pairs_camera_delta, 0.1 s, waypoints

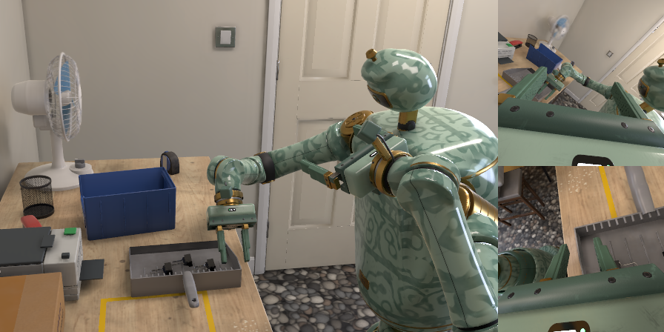R -31 210 1281, 12 93 -35, -98 4 -21, 42. L 145 -29 947, -51 -28 81, 80 -51 33, 110. Camera 1585, 4 -92 -38

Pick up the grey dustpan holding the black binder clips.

R: position x=-1 y=+23 z=+10 rotation rx=-0.5 ry=+0.5 rz=+0.0 | L: position x=+1 y=+0 z=+1
